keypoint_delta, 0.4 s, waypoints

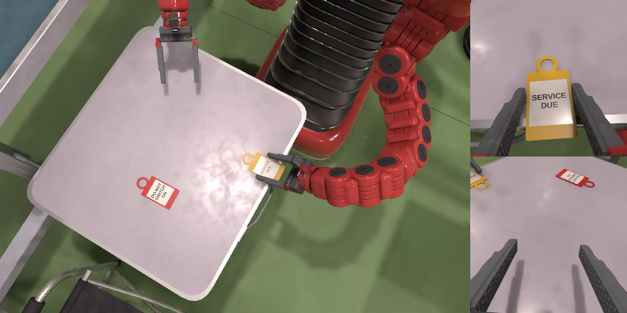R -155 941 460, 3 56 -83, -100 0 -4, 80. L 84 998 221, -66 66 35, 47 0 89, 59. Camera 1612, 0 97 24, 100 0 0

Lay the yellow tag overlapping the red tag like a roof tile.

R500500500 L500470501496502491505502506
